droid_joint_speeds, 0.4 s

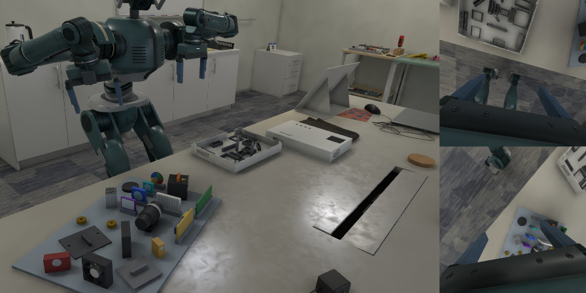R joints 73 79 -51 91 -81 108 -128, 412 -454 257, 4 21 -98, 60 78 19, 110. L joints 108 4 -86 83 107 -97 81, 413 -59 285, 0 0 -100, 0 -100 0, 110. Torso joints 330. Base. Camera 1276 -1036 578, -54 74 -40, 79 61 7

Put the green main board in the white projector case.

[0.59, -0.36, -0.57, -0.31, -0.25, 0.13, 0.22, 0.00, 0.01, 0.00, -0.01, 0.00, 0.01, 0.01, -0.01, 0.00, -0.001, 0.000, 0.000, 0.000]
